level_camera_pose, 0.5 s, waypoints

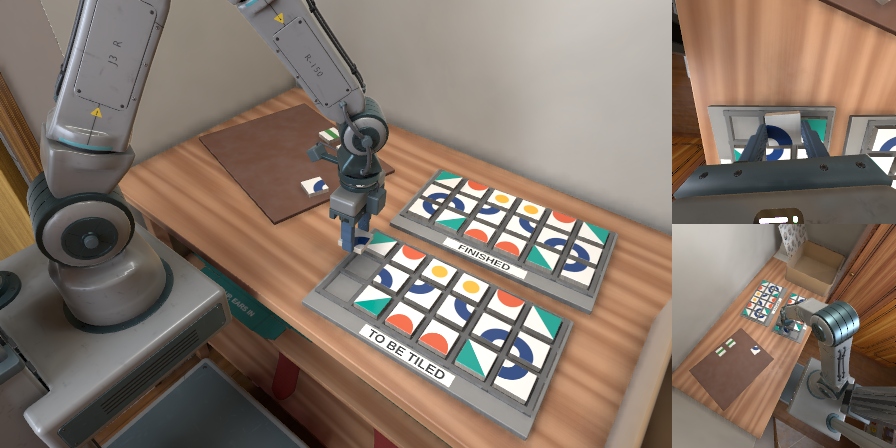R 35 565 592, -1 100 0, 51 1 86, 47. Base. Camera 1456, 0 67 74, 100 0 0
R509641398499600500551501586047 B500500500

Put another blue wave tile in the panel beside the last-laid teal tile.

R512644392500600500559500581037
